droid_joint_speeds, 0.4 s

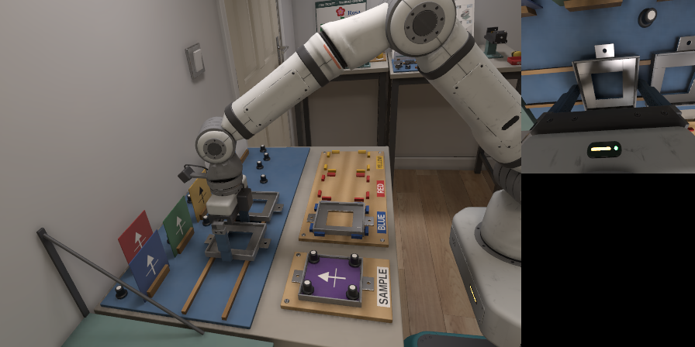R joints -12 34 87 0 58 15, 642 119 33, 1 0 -100, -5 -100 0, 110. Torso joints 415. Base. Camera 403 676 506, 25 -84 -48, -97 -21 -13

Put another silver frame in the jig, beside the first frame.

[0.00, -0.01, 0.00, 0.00, 0.00, 0.00, 0.12, 0.000, 0.000, 0.000, 0.000]
